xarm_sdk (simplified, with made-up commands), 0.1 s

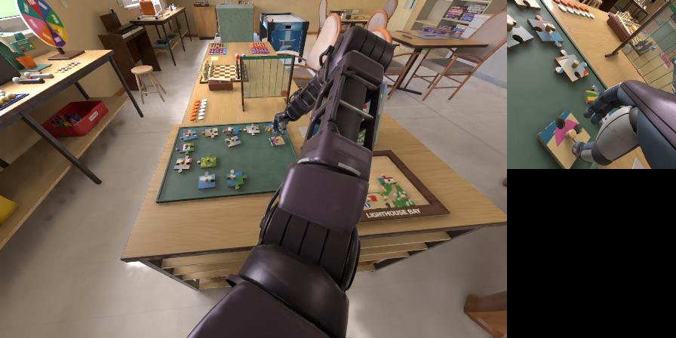R 302 -664 64, 0 0 -100, 82 -58 0, 31, tips 12 17 104, 19 61 105, 5 61 105, -9 34 55, -19 34 49. Base. Head -60 48. Camera 89 -72 509, 34 -58 -74, -87 -50 0
arm.set_servo_cartesian([301.7, -663.8, 63.9, 179.9, 0.0, 54.8])
arm.set_gripper_position(328)
arm.move_thumb(12.5, 17.5, 104.4)
arm.move_index(19.5, 61.4, 105.3)
arm.move_middle(5.1, 61.0, 104.9)
arm.move_ring(-8.6, 33.8, 55.3)
arm.move_little(-18.8, 34.1, 48.5)
base.move(0.0, 0.0, 0.0)
head.move(-60.0, 47.9)

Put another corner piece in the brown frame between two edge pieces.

arm.set_servo_cartesian([302.0, -663.5, 57.3, 179.9, 0.1, 54.8])
arm.set_gripper_position(262)
arm.move_thumb(12.5, 22.5, 104.4)
arm.move_index(19.5, 56.4, 105.3)
arm.move_middle(5.1, 57.0, 104.9)
arm.move_ring(-8.6, 33.8, 55.4)
arm.move_little(-17.8, 33.1, 50.5)
base.move(0.1, -0.1, 0.0)
